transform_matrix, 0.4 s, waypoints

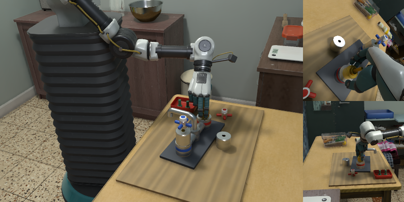R 521 -301 90, -1 1 -100, -9 -100 -1, 42, tips 14 18 125, 24 75 126, 6 75 125, -10 42 57, -22 40 52. Base. Camera 512 -1253 682, -16 85 -50, 99 15 -7
matrix: 0.996 -0.085 -0.013 0.521 -0.085 -0.996 0.012 -0.301 -0.013 -0.011 -1.000 0.090; gripper: 0.042; thumb: 0.014 0.018 0.125; index: 0.024 0.075 0.126; middle: 0.006 0.075 0.125; ring: -0.010 0.042 0.057; little: -0.022 0.040 0.052
base: 0.000 0.000 0.000

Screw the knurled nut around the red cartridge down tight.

matrix: 0.696 0.718 -0.012 0.521 0.718 -0.696 0.000 -0.302 -0.008 -0.009 -1.000 0.090; thumb: 0.015 0.019 0.125; ring: -0.010 0.039 0.064; little: -0.022 0.039 0.057
